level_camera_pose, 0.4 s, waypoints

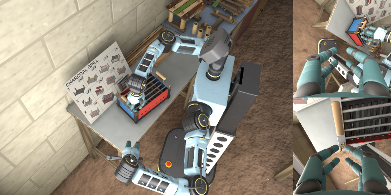R -23 1169 736, -2 100 3, 82 0 58, 13, tips 19 -15 131, 19 14 131, -19 15 131, -19 -14 131. L -28 1057 437, 7 77 64, 9 -64 76, 20, tips 19 18 131, 19 -18 131, -19 -18 131, -19 18 131. Base. Camera 2157, 2 83 56, 100 -3 0
R494792434498600503582500558013t500500500i500500500m500500500r500500500 L493764359507577564509436576020t500500500i500500500m500500500r500500500 B500500500

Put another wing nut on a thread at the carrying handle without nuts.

R494790434500600500566500575013
